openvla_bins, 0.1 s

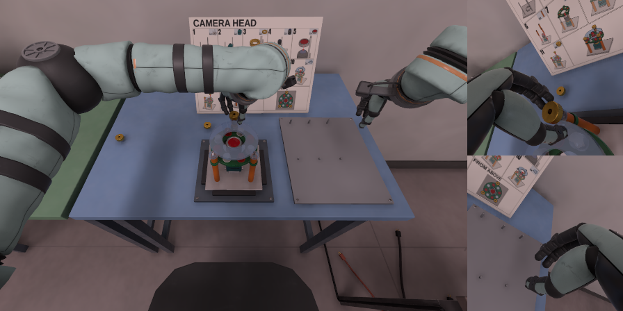R 286 -84 431, 0 57 82, 35 -77 54, 23, tips 13 22 105, 20 57 105, 5 57 105. L 1 -105 508, 0 58 82, 60 65 -46, 34, tips 13 -16 105, 20 -63 105, 5 -62 105. Base. Head 0 48. Camera 508, 0 -57 -82

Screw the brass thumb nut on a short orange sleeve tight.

128 128 128 128 128 128 72 128 128 128 128 128 128 128 128 128 128 128 128 128 114 108 104 128 126 128 128 130 128 128 128 128 128 128 128 128 128
